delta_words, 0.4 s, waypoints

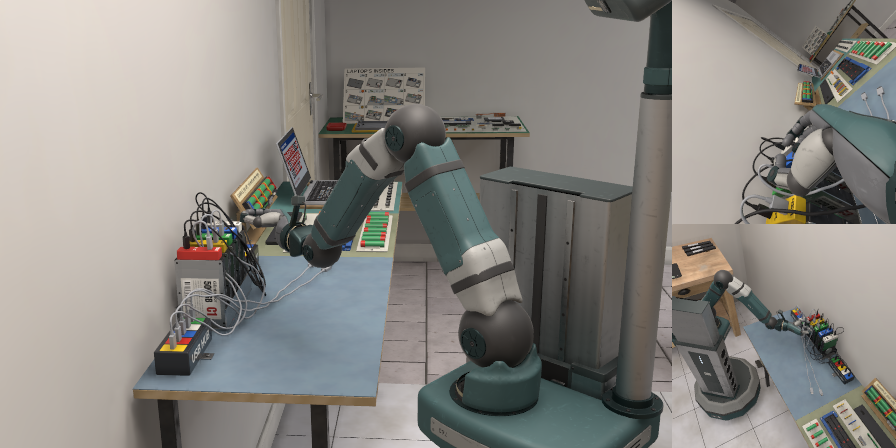R -212 459 1617, -96 -14 23, 21 13 97, 7, tips 18 31 106, 18 63 108, 7 43 74. Base. Camera 681, -1 29 96, 100 2 0

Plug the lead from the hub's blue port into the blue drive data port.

R right 30 up 3 near 10 tipaway 6 tipright 25 open 1t500500500i500501500m500500500 B500500500
